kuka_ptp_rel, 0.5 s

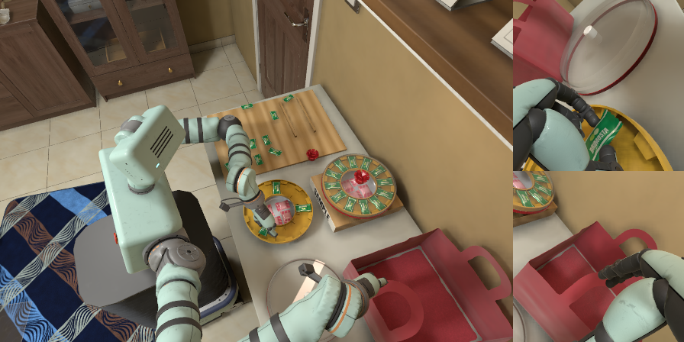R joints 65 130 -35 98 144 -79 27, 448 -484 258, 0 0 -100, 100 0 0, 81, tips 13 -10 103, 18 89 104, 3 90 105. L joints 97 11 -57 105 88 -96 69, 371 -195 59, 0 0 -100, -37 93 0, 14, tips 14 -21 90, 15 -57 92, 5 -38 54. Torso joints 134. Base. Camera 229 -534 955, 20 51 -84, 90 -43 -5

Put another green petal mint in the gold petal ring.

R: PTP_REL {A1 0.04, A2 0.01, A3 -0.08, A4 -0.01, A5 0.02, A6 0.03, A7 -0.06}
L: PTP_REL {A1 -0.59, A2 -0.36, A3 -1.13, A4 0.10, A5 -1.66, A6 0.03, A7 1.81}
L: GRIP(0.0)
